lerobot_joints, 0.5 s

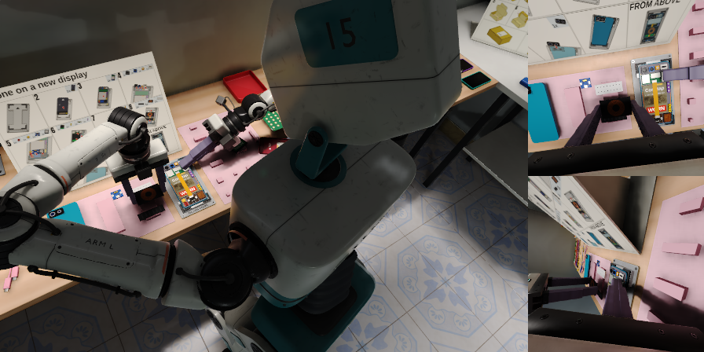R joints 81 44 -103 113 -86 17 -112, 438 40 854, 18 84 -52, -10 -51 -85, 0. L joints 114 42 -116 114 -77 75 -127, 411 178 870, 0 -1 -100, -21 -98 1, 68. Torso joints 288. Base. Camera -91 364 1665, 35 -47 -81, -69 -71 12
{"right_j1.pos": 80.7, "right_j2.pos": 44.0, "right_j3.pos": -102.9, "right_j4.pos": 112.9, "right_j5.pos": -85.7, "right_j6.pos": 17.3, "right_j7.pos": -111.5, "right_grip.pos": 0, "left_j1.pos": 113.7, "left_j2.pos": 42.4, "left_j3.pos": -115.8, "left_j4.pos": 113.7, "left_j5.pos": -77.2, "left_j6.pos": 74.5, "left_j7.pos": -126.6, "left_grip.pos": 53, "t1.pos": 288.2, "forward.pos": 0.0, "left.pos": 0.0, "turn_left.pos": 0.0}

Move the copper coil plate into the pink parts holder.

{"right_j1.pos": 80.7, "right_j2.pos": 42.7, "right_j3.pos": -104.0, "right_j4.pos": 111.7, "right_j5.pos": -87.1, "right_j6.pos": 17.9, "right_j7.pos": -109.9, "right_grip.pos": 0, "left_j1.pos": 113.8, "left_j2.pos": 54.7, "left_j3.pos": -119.9, "left_j4.pos": 108.8, "left_j5.pos": -80.1, "left_j6.pos": 76.5, "left_j7.pos": -142.8, "left_grip.pos": 45, "t1.pos": 286.1, "forward.pos": 0.0, "left.pos": -0.1, "turn_left.pos": 0.0}
